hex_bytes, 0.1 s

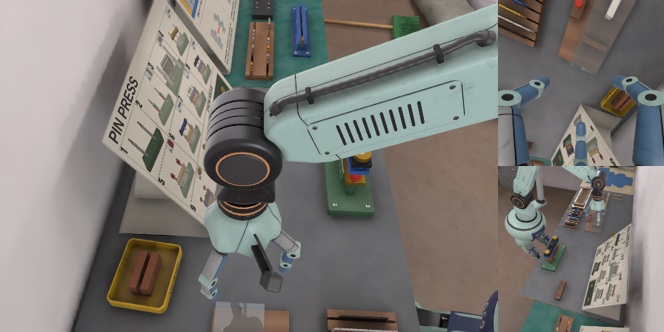R -9 537 263, -2 100 0, -99 -2 16, 105, tips 0 -61 146, 52 30 147, -52 30 147. Base. Camera 689, 0 78 63, 100 0 0

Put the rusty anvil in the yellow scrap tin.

7C686F7E580080080033D800800800800800800800800800800800800
